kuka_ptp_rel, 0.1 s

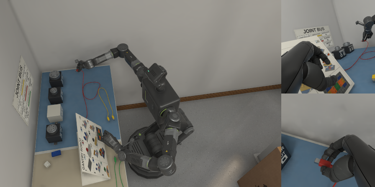R joints 76 87 -76 95 -138 78 -50, 448 -660 110, 51 -13 -85, -25 -97 0, 11, tips 15 32 124, 24 58 126, 6 58 125, -10 43 56, -22 41 51. L joints 104 56 -123 111 -137 -28 -120, 439 62 153, 3 -79 -62, -45 54 -71, 18, tips 15 -24 124, 15 -70 125, 6 -43 74, -10 -40 66, -21 -39 60. Torso joints 278. Base. Camera 606 848 1652, -28 -54 -79, -90 43 3

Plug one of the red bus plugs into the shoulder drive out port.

R: PTP_REL {A1 2.84, A2 -2.39, A3 -3.60, A4 -3.68, A5 0.65, A6 -1.03, A7 -0.85}
R: GRIP(0.0)
L: PTP_REL {A1 0.08, A2 0.04, A3 -0.01, A4 0.06, A5 -0.02, A6 0.02, A7 0.05}
